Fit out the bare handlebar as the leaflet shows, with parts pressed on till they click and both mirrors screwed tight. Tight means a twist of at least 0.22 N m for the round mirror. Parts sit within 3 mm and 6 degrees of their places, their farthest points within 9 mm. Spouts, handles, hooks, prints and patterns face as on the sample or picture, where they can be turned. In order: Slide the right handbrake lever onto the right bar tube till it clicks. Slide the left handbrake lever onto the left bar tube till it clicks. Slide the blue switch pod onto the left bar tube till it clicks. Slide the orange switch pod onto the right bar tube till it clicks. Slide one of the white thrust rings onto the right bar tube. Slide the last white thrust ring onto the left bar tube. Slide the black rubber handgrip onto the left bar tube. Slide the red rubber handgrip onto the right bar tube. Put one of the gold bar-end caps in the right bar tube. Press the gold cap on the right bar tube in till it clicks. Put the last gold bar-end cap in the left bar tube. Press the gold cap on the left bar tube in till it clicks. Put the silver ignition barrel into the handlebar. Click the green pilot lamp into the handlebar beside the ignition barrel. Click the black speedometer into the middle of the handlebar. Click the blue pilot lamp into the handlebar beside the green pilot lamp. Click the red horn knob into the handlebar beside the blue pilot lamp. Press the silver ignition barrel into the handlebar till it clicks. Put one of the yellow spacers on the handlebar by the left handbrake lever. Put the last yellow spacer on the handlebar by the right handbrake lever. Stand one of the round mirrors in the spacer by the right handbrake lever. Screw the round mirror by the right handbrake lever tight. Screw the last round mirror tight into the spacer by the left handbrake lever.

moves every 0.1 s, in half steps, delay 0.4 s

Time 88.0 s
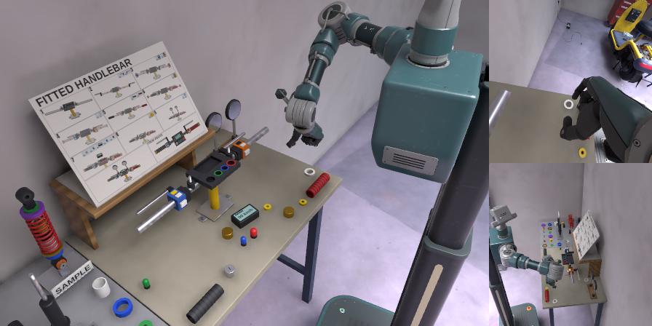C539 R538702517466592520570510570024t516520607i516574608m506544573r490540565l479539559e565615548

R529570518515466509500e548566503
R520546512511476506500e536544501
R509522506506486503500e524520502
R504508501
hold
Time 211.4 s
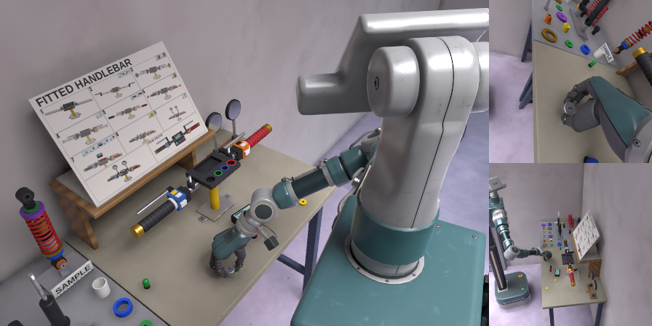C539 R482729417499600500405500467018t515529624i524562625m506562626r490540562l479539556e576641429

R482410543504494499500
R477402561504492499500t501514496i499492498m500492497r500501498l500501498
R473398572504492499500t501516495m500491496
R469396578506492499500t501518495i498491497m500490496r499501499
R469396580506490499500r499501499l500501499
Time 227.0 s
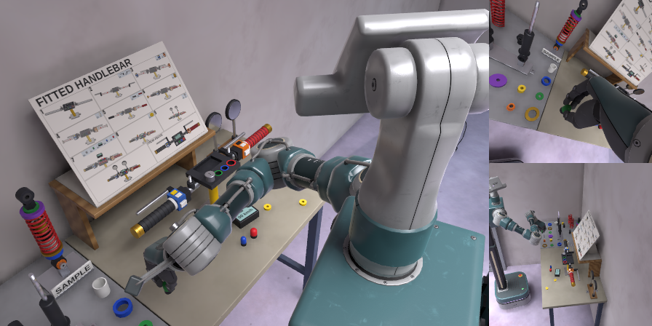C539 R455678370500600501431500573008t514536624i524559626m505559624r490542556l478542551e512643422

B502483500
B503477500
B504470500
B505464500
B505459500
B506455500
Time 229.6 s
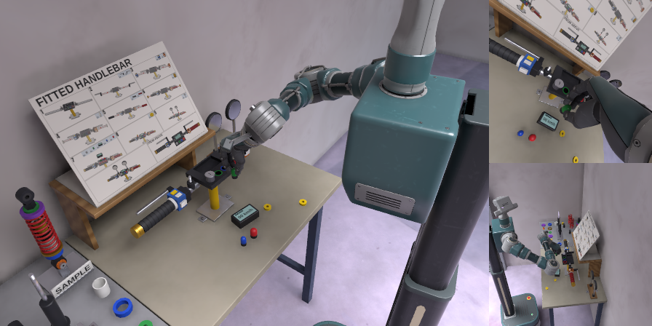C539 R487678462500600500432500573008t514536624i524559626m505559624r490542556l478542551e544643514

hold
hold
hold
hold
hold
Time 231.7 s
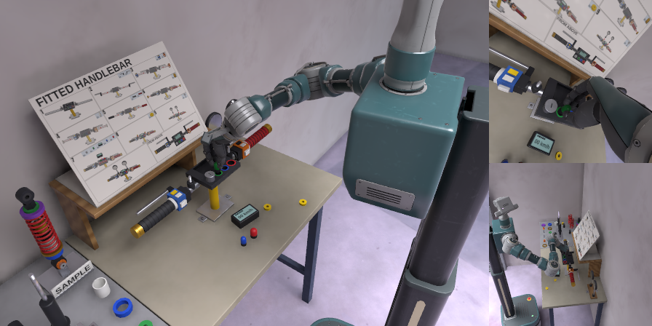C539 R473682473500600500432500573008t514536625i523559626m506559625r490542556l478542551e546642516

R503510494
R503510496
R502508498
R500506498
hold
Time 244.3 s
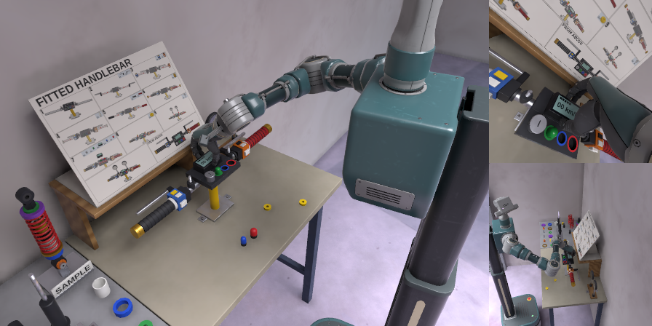C539 R465685483499600507421495561040t515519624i524574625m507574625r490542556l478542551e548638519

R500502498t504532490i499483496m499484494r500501500
R500508498502500500500t506546481i498476493m499477490
R503518496t506547480i497475493m499476490
R505524495502500498500t505548479i497473492m499475490
R507534495501500494500r500500499
R509544496499500492500
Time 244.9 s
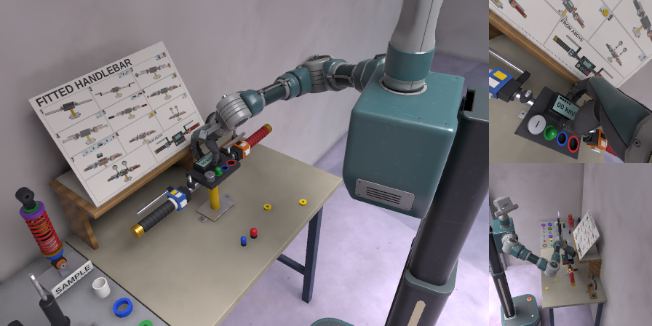C539 R465686483501600502421499561040t515519624i524574625m507574625r490543556l478542551e549638519

R509550496
R511554496
Rm498476491
hold
R509546496
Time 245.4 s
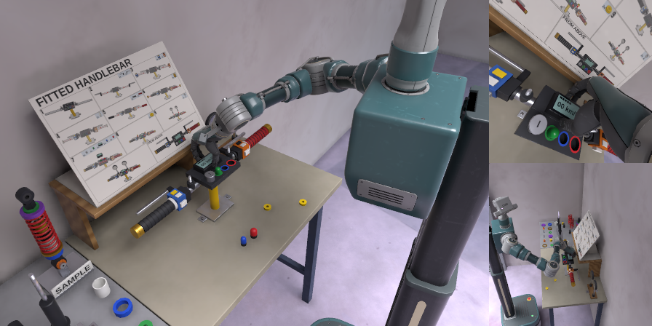C539 R465687483501600503421499562039t516520624i525574625m507574625r490543556l478542551e548639519

R507536497
R505520497501498496500e504500503
R503504496500498500500e505494505
R501496496500500502500e505494505
R501490496502500502500
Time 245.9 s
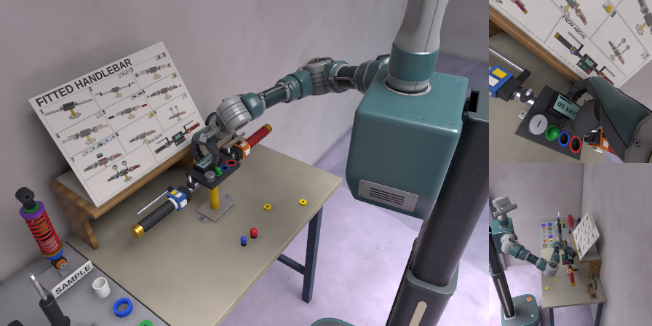C539 R465687483501600503421499562039t515520624i525574625m507574624r490543556l478542551e548640519

R501490496
R501490496502498502500
hold
hold
R501494496t503538487i497480495m499481494
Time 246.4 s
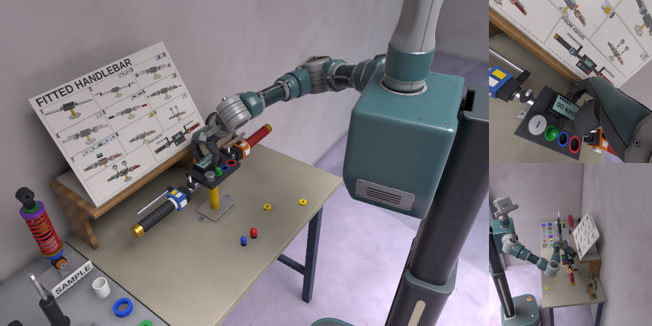C539 R465687483501600503421499561039t516519624i525573626m507574625r490543556l478542551e549638519

R501494496500500500500t501514498i499493499m500493499
R501496496500502500500t500499500i500501500m500501500
R500500498t500499500
Rt500499499i500502499m500502499
R503500496t500499500i500502500
R503494496t500495500i500505500m500505500r500499501l500499501
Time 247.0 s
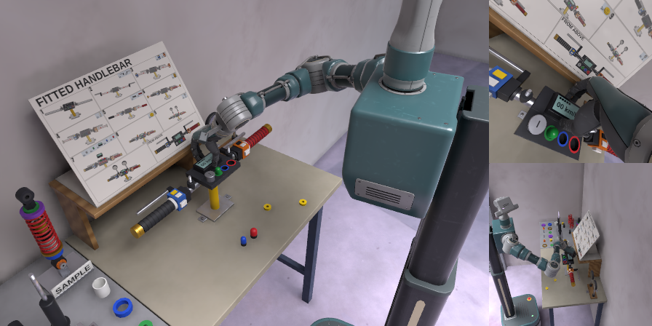C539 R465687483500600503421498562042t515518625i525575626m507575626r490543556l478542551e549638519

R502486498t500494500i500506500m500507500r500499502
R500472498t500497500i499503500m499505500r500498506l501498505
R500464498500498500500m499501500r500499504l501499504
R501464496t500501500m500498500
R503474496t500502500i500499500m500498500r500500502l500500502
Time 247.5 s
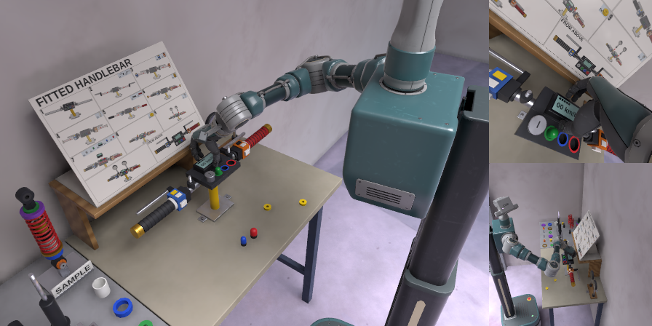C539 R465685483500600503421498562055t515512624i525581625m507582625r490542558l478540552e549638519

hold
R500494498t500501500r500500502l500500502
Rr500500502
Rr500500502l501500502
R503500496t500503500i500497500m500497500r500499503l501500502
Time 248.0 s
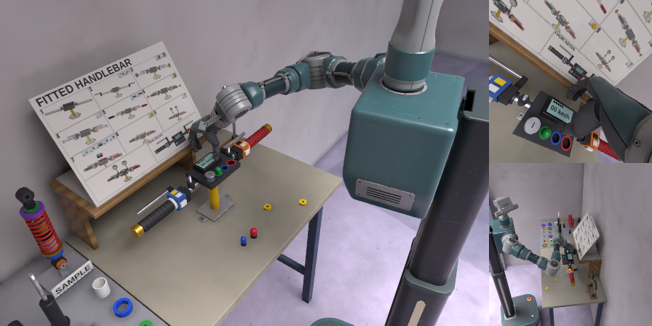C539 R465678483500600503421498561053t515513624i524581626m506581625r490541562l478539557e548635520

R510498488498500498500t500508500i500491500m500492500
R521496473498502498500t500512500i500488500m500488500r500500501
R540492448495504495500t500503500i500498500m500498500e492500497
R558488425493504493500t501512498i499495499m500495499r500501498l500500498
R573484410491506492500t500502500i500497500m500496500r500500499l500499500
R581490403492506490500t499502500m500496500r500500501l500500501e472516477
R574508406491506492500t500506499i500495499m500496499r500500499l501500500e465500479
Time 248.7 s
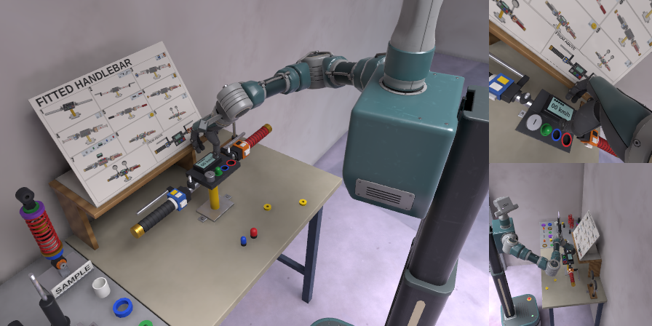C539 R468678480501600502421500562034t515522624i524571626m506571625r490540566l479539559e547636520

R560534417495508495500t499500500i500499500m500499500r500500501l500500501e461490479
R540570436500508498500i500501500e470512474
R523600451504508503500m500501501r500500501e484544467
R515622462505508505500t500498501e497566463
R510626465505508507500e503570460
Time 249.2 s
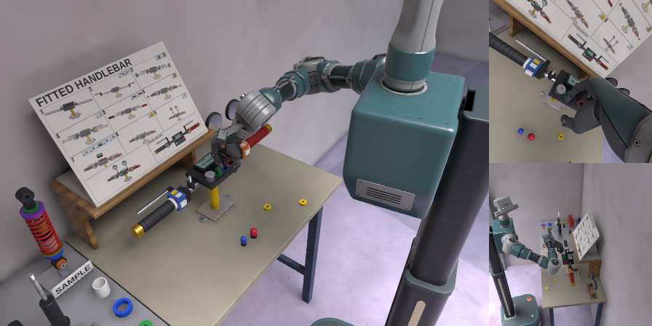C539 R486677457507600494425509565022t515529623i524566625m506567625r490540565l479539559e540637515

R508620469507508507500e504564458
R505606472507508507500e503554460
R504578478e503538470
R504548487502502502500
R503522494
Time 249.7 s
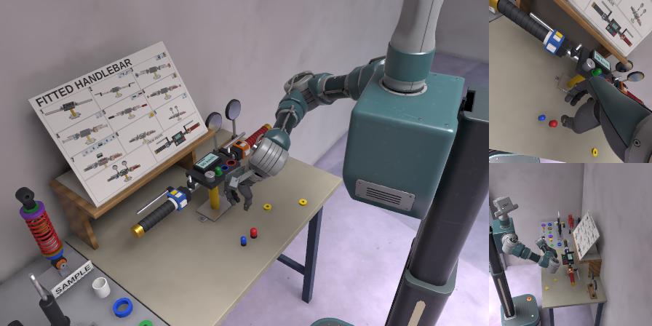C539 R490705447504600497430504571027t515525625i524568625m506568626r490540566l478539560e537651505

hold
hold
hold
hold
hold
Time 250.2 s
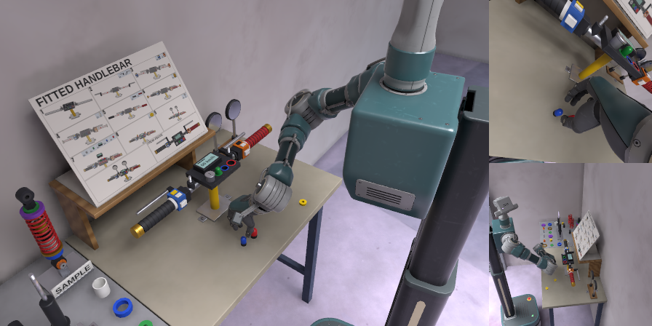C539 R491719443501600500432501573027t515525625i524568625m506568626r490540566l478539560e538657500

R498498498
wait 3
R501508496
R501520496
R503532496
R502534498
R502528498
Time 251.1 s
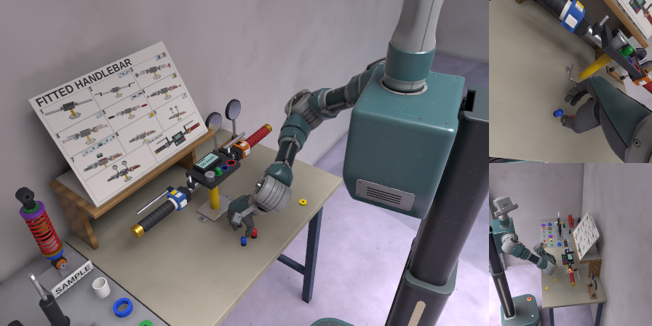C539 R491719443501600500432501573027t515525625i524568625m506568626r490540566l478539560e538657500

R500518498
R500510498
hold
hold
hold
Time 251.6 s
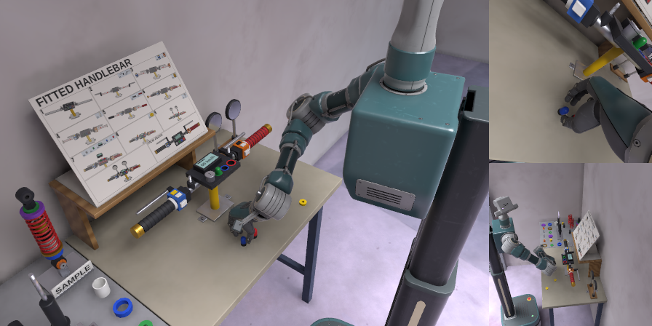C539 R491726443501600500432501573027t515525625i524568625m506568626r490540566l478539560e540660499

Rt500506500i500495500m500494500
R502502498502502500500
Rt500506500i500495500m500494500
Rt500506500i500495500m500494500
Rt500505500i500495500m500494500
Rt500501500i500495500m500499500
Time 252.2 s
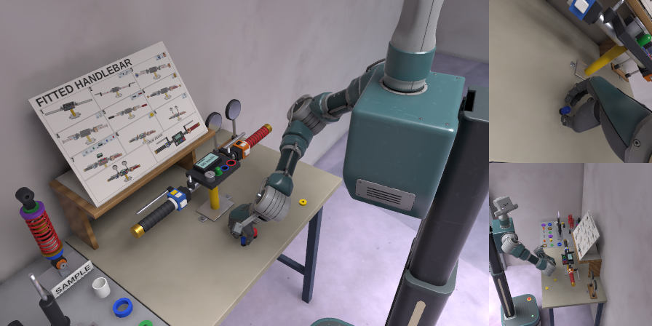C539 R491727443501600500432500573019t515530625i524564625m506563626r490540566l478539560e540660498

Ri500494500m500500499
Rt500507498i499498499m500496498l500500499
Rt501514496i499497498m500492497r500500497l501500498
Rt502517495i499496498l501500497
Rt502515495i499495498m499493497r500500497
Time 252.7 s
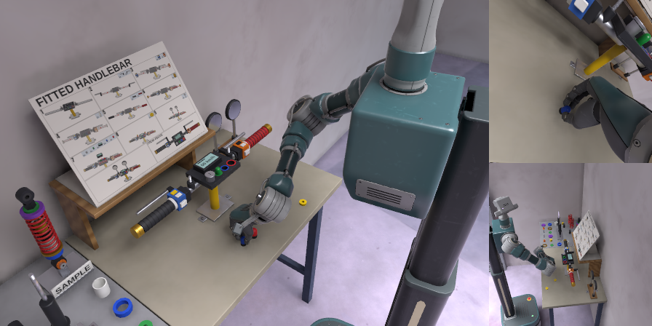C539 R491728443501600501432500574012t515532625i524558626m506559626r490540566l478539560e540661498

R500494498m499492497r500500497l501500497e493492505
R500484498i498494498r500500497
R500468500t500513496r500500497l501500498
R499450506r500500497l500500498
R496430520500502502500
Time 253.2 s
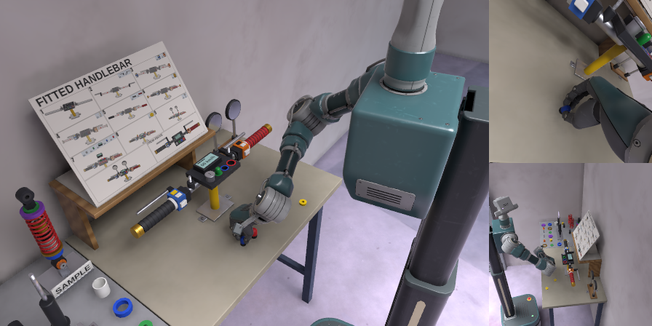C539 R491727443501600501432500574009t516535625i524559625m506558626r490540563l479539557e539660498

R494414531500504502500r500501497l500501498e501456539
R492400545500506502500e504446545
R491392551498508500500t500515495i499493497m499492496e509442550
R492390557498508500500t500517494i499492497m499491496r499501499l500501499e515440550
R489390559500508502500t501519493i499492497m500490495e518440548
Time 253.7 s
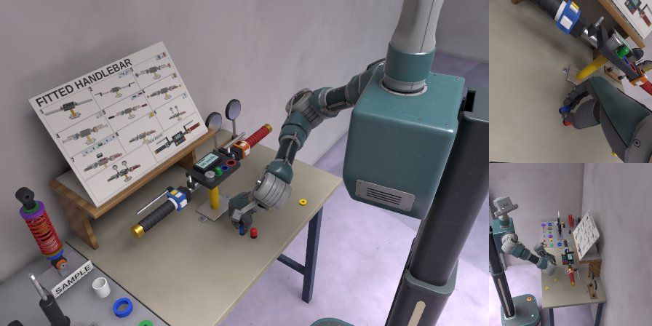C539 R490713447500600500433500575009t515534625i523559625m506558626r490540558l479539553e539654504

R482402564500508502500r500501499e520440544
R476418567500510500500t501518494r500501499l500501499e521446538
R465444569502510498500e517456528
R459472566503510496500e515470519
R464498552503508496500e510486510
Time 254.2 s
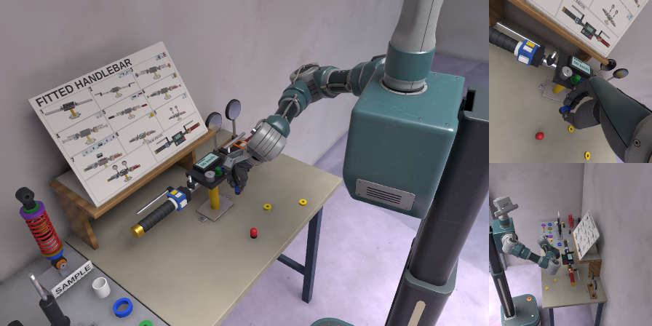C539 R487686462498600499439500579008t515535624i524558625m507558626r490542557l479541552e542639516

R473514536502506498500e507498505
R485518518502504500500
R495514505
hold
hold
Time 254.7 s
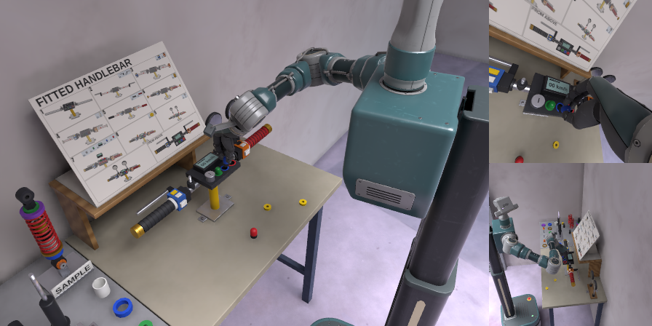C539 R479680478501600500445501584008t515535625i524558625m507558626r490542556l478542551e546633520

hold
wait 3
R503500496
hold
hold
R500500498
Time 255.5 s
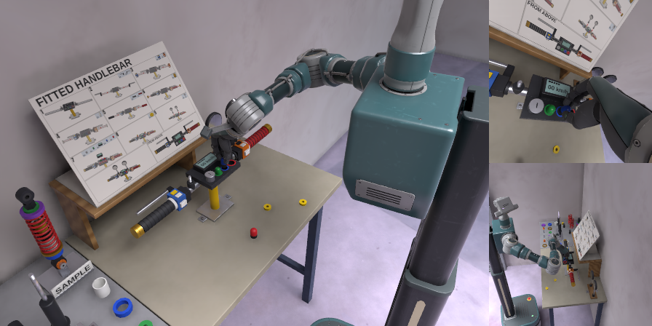C539 R478682479500600500446500584008t515535625i524558625m507558626r490542556l478542551e546633520

hold
R500500498500500498500
R501500496503500494500
R499502496504500491500
R497504495506500489500
R496506497504500491500
R499506496503500494500
R500508498
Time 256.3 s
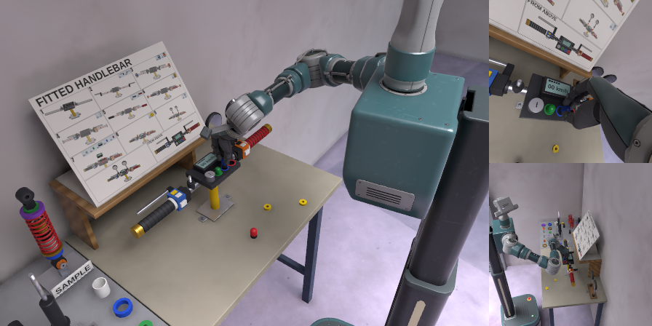C539 R478682479503600501446501584008t515535625i524558625m507558626r490542556l478542551e544633519

R503508496
R502508498
R501504496
hold
R501500496
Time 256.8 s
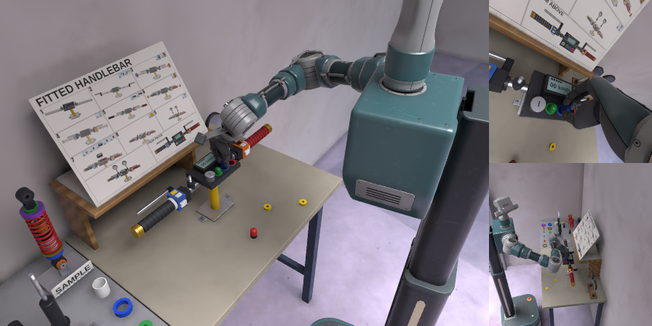C539 R478685479509600504446502584008t515535625i524558625m507558626r490542556l478542551e542634518

hold
hold
R500506498498500498500t501521492i498491497m498488494r500501500
R500514498499500496500t502528489i497488496m498485492
R503524496499500494500t502528488i497488495m499484492
R507532497499500494500t503528488
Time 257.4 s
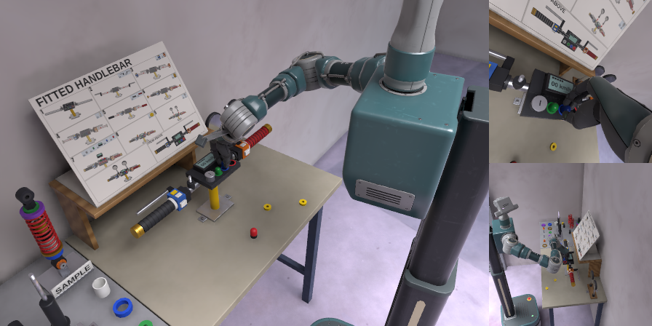C539 R478685479509600504446502584008t515535625i524558625m507558626r490542556l478542551e542634517

R509540496499500492500i498487495
R509546494t503530487m498486493
R509546494
R509546494497500493500
hold
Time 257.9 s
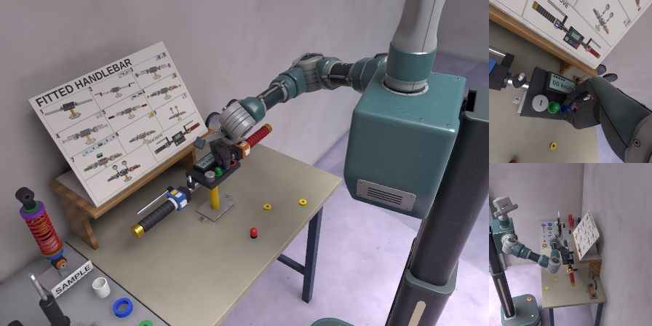C539 R478687479511599503446503584008t516534625i524557624m508557625r490543556l478542551e542635517

hold
R507530497497498495500e506504501
R505518497496498497500e507498505
R503504496498498500500
R500494498500500500500
R500492498
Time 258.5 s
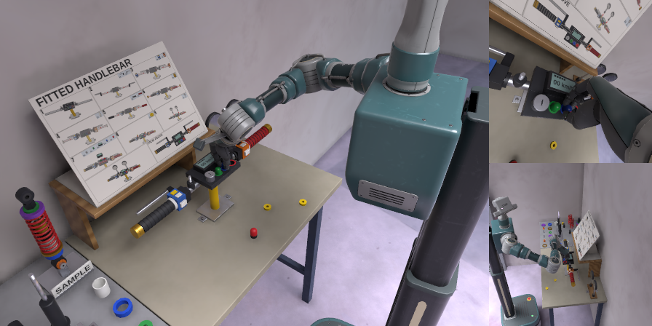C539 R478688479511599504447503585007t515536624i524557625m507558625r490543556l478542551e541635517

R501494496500500502500
R501494496
hold
Rt502522492i497490497m499488495
R501496496t500508498i499497499m499496499
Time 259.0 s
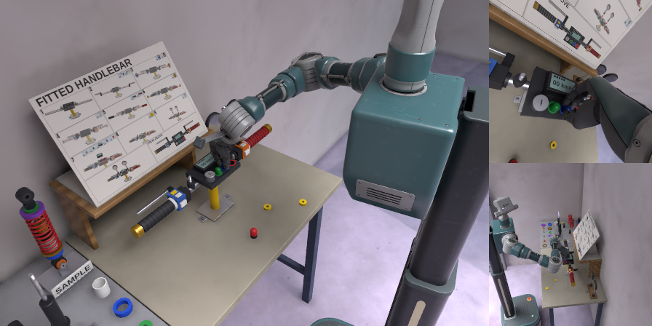C539 R478687479511599503446504584008t515535624i524558625m507558626r490543556l478542551e542635517

R501498496t500499500i500500499m500501500
R501500496500502500500t500499500i500501500
R501502496t500499499i500501499m500502499
Rt500498500i500502500m500502500
R500500498t500495500i500505500m500506500r500499501l500499501
R502494498t500494500i500507500m500507499r500498504
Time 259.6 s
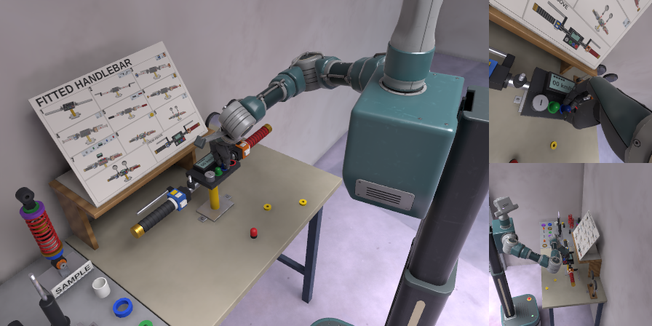C539 R478687479510599503446504584012t515533625i525560625m507560626r490543556l478542551e542635517

R502486498t500496500i499504500m500507499l501498505
R500472498m500503500r500499507l500499504
R500462498m500499500
R501464496r500500504l500500502e495476505
R503474496502498500500r500500502e495472505
